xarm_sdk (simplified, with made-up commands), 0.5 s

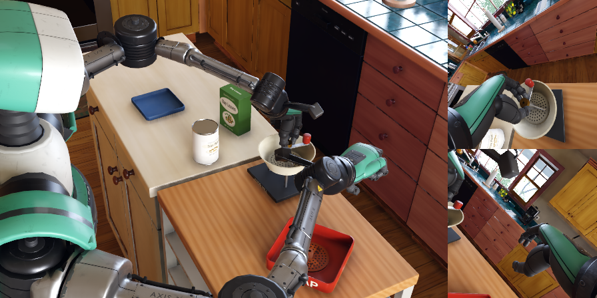R 665 -7 172, 45 19 -87, 75 45 49, 43, tips 15 18 125, 24 75 125, 7 75 125, -10 40 66, -22 40 59. L 594 220 116, 0 1 -100, -70 -71 -1, 15, tips 16 -31 124, 24 -61 125, 6 -60 124, -10 -40 60, -21 -40 54. Base. Camera 136 -771 922, 23 76 -61, 96 -29 0
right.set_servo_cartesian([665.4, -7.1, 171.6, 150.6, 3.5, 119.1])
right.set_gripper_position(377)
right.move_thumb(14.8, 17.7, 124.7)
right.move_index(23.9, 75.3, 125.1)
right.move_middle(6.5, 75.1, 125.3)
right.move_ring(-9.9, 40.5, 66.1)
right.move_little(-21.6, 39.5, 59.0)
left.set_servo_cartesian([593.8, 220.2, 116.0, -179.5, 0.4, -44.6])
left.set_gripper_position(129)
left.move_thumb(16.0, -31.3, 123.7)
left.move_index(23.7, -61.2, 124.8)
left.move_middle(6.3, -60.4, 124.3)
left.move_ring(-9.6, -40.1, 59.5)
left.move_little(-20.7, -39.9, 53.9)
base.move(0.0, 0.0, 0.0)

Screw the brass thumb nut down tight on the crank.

right.set_servo_cartesian([665.9, -7.1, 171.1, 150.7, 3.5, 119.1])
right.set_gripper_position(376)
right.move_thumb(14.9, 17.8, 124.7)
right.move_ring(-9.9, 40.5, 65.9)
right.move_little(-21.4, 39.5, 58.7)
left.set_servo_cartesian([593.2, 219.1, 114.7, -179.6, 0.9, -106.1])
left.set_gripper_position(0)
left.move_thumb(15.8, -48.0, 118.7)
left.move_index(22.6, -54.0, 122.9)
left.move_middle(5.4, -53.0, 121.6)
left.move_ring(-10.6, -41.8, 56.1)
left.move_little(-21.0, -40.9, 51.0)
base.move(0.0, -0.1, 0.0)
